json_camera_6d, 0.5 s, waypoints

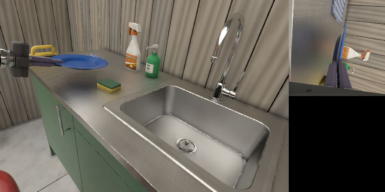R -390 -151 717, 64 -7 76, 25 -92 -30, 3. Camera 1243, 10 -88 -47
{"arm": {"position": [-0.390, -0.151, 0.717], "rotation": [-0.724, -0.386, 0.572, 0.254, -0.920, -0.299], "gripper": 0.003}}

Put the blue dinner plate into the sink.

{"arm": {"position": [-0.371, -0.156, 0.705], "rotation": [-0.699, -0.394, 0.597, 0.246, -0.916, -0.317], "gripper": 0.000}}
